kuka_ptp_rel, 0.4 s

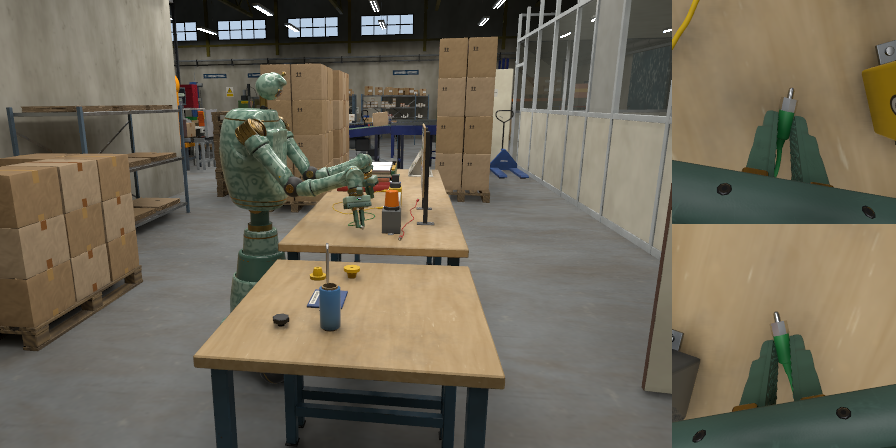R joints 40 5 11 72 22 -116 82, 563 -395 908, 16 -29 -94, -86 -51 1, 13. L joints 36 -10 8 80 12 -122 93, 547 280 909, 16 30 -94, 88 -47 0, 13. Torso joints 399. Base. Camera 787 -2437 1406, -15 96 -23, 99 16 -1

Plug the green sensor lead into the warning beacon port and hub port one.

R: PTP_REL {A1 -2.51, A2 0.54, A3 -2.98, A4 5.03, A5 6.43, A6 -0.23, A7 -12.43}
R: GRIP(0.1)
L: PTP_REL {A1 -1.33, A2 -0.53, A3 -7.21, A4 1.55, A5 5.12, A6 0.64, A7 -9.06}
L: GRIP(0.1)
